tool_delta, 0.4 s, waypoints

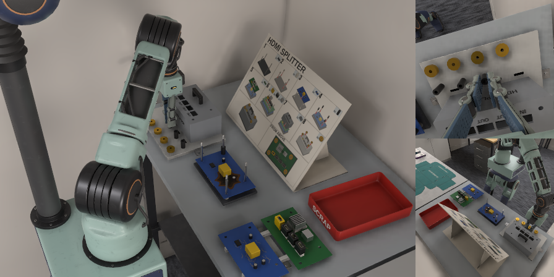R -124 1071 1375, 0 100 1, -44 -1 90, 13. Base. Camera 1970, 0 64 77, 100 0 0

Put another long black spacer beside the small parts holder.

R500500510500501501496 B499500500
